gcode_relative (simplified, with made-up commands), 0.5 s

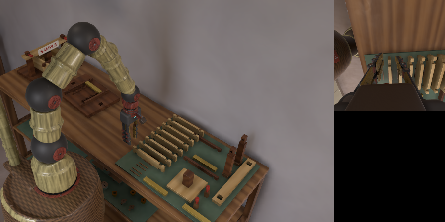R 460 5 897, 1 1 -100, 100 -2 1, 38. Base. Camera -428 -868 2161, 60 45 -66, 64 -77 5

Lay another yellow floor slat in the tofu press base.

G91 G1 X-46.1 Y-116.0 Z0.7 A0.0 B0.0 C0.8 S38.2
